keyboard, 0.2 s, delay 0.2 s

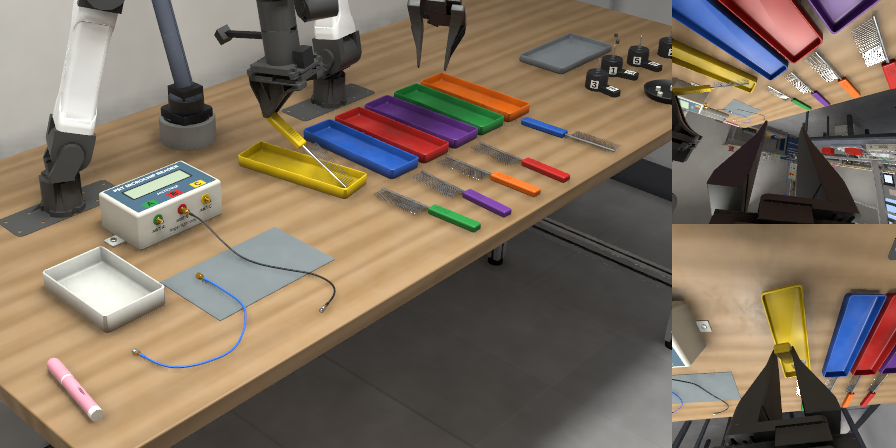R -99 693 1563, 13 99 -2, 53 -6 85, 19. L 172 634 1632, -16 75 -64, 98 2 -22, 42. Camera 1606, 1 50 86, 100 -2 0

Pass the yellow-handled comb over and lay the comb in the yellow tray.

R> a8 f22 w6 x11
